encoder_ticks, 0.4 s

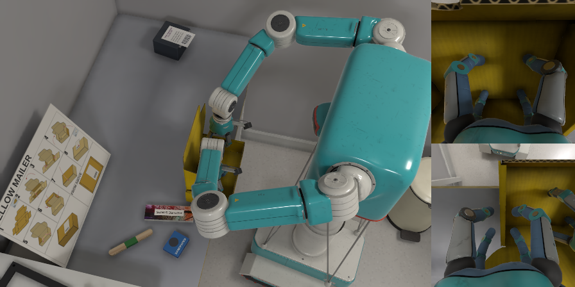R joints 87 12 -93 72 91 -69 23, 438 30 875, 1 0 -100, 58 81 1, 44, tips 0 -29 123, 28 0 123, 0 28 123, -30 0 123. L joints 69 42 -91 99 73 -66 38, 416 168 815, 1 0 -100, -81 59 -1, 88, tips 0 50 123, 47 0 123, 0 -51 124, -47 0 123. Torso joints 493. Base. Camera 145 850 2283, 18 -48 -86, -92 -38 2
3036,2181,986,2868,3081,1263,2308,44,0,-29,123,28,0,123,0,28,123,-30,0,123,2835,2531,1011,3172,2884,1296,2482,88,0,50,123,47,0,123,0,-51,124,-47,0,123,493,0,0,2048

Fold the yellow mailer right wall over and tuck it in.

3051,2224,988,2910,3096,1257,2306,44,0,-29,124,29,0,123,0,28,123,-29,0,124,2825,2524,1004,3157,2881,1302,2476,89,0,50,123,37,0,123,0,-52,124,-37,0,123,493,0,0,2048
